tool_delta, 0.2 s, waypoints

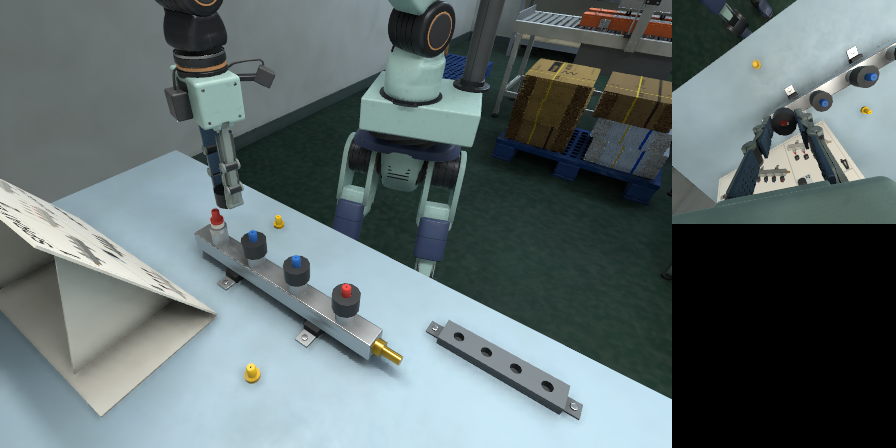R -167 337 499, 1 100 -1, 61 -1 -79, 39. Base. Camera 496, 2 63 77, 100 -3 0

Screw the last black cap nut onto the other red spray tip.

R494497501500500500490
